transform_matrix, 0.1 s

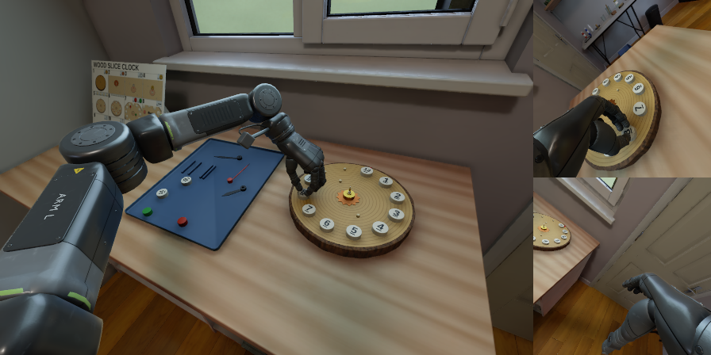R 299 -380 361, 1 0 -100, 100 0 1, 96, tips 15 -12 123, 21 106 124, 4 106 125, -13 107 122, -28 104 102. L 577 200 58, 0 0 -100, 1 100 0, 8, tips 15 -36 124, 23 -58 125, 6 -60 125, -10 -40 66, -22 -39 60. Base. Head 29 30. Camera 171 42 467, 64 41 -65, 47 -88 -10
right matrix: 0.002 1.000 0.005 0.299 1.000 -0.002 0.003 -0.380 0.003 0.005 -1.000 0.361; gripper: 0.096; thumb: 0.015 -0.012 0.123; index: 0.021 0.106 0.124; middle: 0.004 0.106 0.125; ring: -0.013 0.107 0.122; little: -0.028 0.104 0.102
left matrix: -1.000 0.008 0.003 0.577 0.008 1.000 0.004 0.200 -0.003 0.004 -1.000 0.058; gripper: 0.008; thumb: 0.015 -0.036 0.124; index: 0.023 -0.058 0.125; middle: 0.006 -0.060 0.125; ring: -0.010 -0.040 0.066; little: -0.022 -0.039 0.060
base: 0.000 0.000 0.000
head: 0.501 0.531

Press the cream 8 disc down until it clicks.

right matrix: 0.001 1.000 0.005 0.300 1.000 -0.001 0.003 -0.379 0.003 0.005 -1.000 0.361
left matrix: -1.000 0.008 0.001 0.577 0.008 1.000 0.002 0.201 -0.001 0.002 -1.000 0.060; gripper: 0.042; thumb: 0.016 -0.015 0.124; index: 0.024 -0.079 0.125; middle: 0.006 -0.072 0.125; little: -0.021 -0.039 0.060
head: 0.499 0.531
